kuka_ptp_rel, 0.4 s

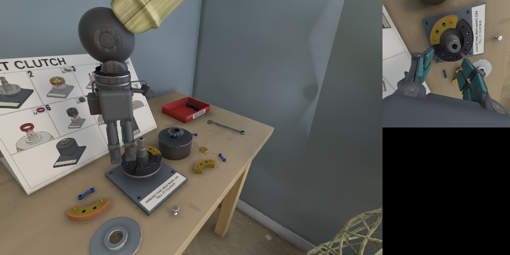R joints 126 13 9 80 -21 -48 -4, 879 -285 111, 0 0 -100, -22 97 0, 63. Torso joints 668. Camera 804 76 375, -20 -84 -50, -98 18 10

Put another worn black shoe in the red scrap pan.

PTP_REL {A1 -1.63, A2 -0.17, A3 -0.06, A4 -0.20, A5 -0.12, A6 1.51, A7 -0.21}
